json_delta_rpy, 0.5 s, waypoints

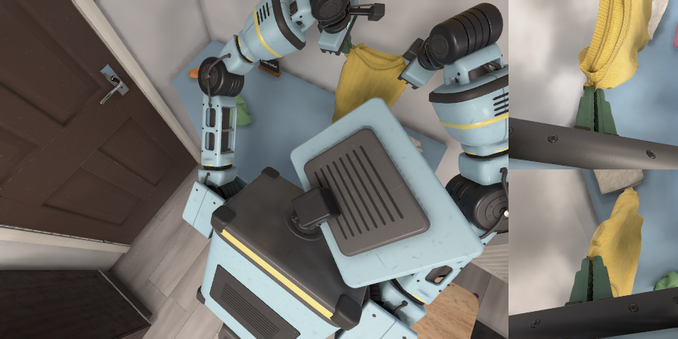R 580 -15 1251, 45 19 -87, -89 10 -44, 3. L 576 154 1253, 46 -18 -87, -89 -10 -45, 2. Base. Camera 17 -15 1746, 25 31 -92, 59 -80 -10

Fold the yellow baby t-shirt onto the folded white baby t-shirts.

{"right": {"position": {"x": -0.5, "y": 1.0, "z": 0.2}, "rotation": {"roll": -0.2, "pitch": -0.1, "yaw": 0.0}}, "left": {"position": {"x": -0.2, "y": 1.4, "z": 0.6}, "rotation": {"roll": -0.1, "pitch": -0.1, "yaw": 0.0}, "grip": 0.03}, "base": {"forward": -23.5, "left": 68.8, "turn_left": 0.1}}
